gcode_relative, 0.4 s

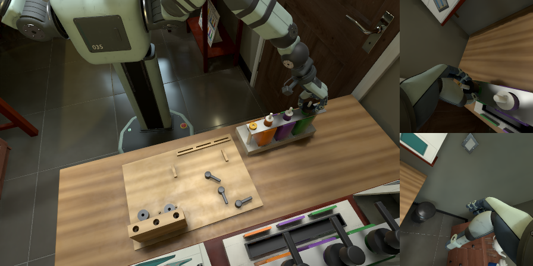R 475 -329 1239, 1 1 -100, 96 -29 0, 81, tips 13 -10 103, 18 89 104, 3 90 105, -11 90 102. L 368 645 944, -1 1 -100, -36 -93 0, 28, tips 13 -20 104, 20 -59 105, 5 -61 105, -8 -34 52. Base. Camera 812 277 1536, -54 1 -84, 7 100 -3

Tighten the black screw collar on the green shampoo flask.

T1 G91 G1 X-0.2 Y-0.4 Z0.0
T2 G91 G1 X-0.2 Y0.0 Z-0.1 A-0.5 B0.0 C-38.3 S13.0
T2 M100 (ring) 0.0 -0.1 -2.6
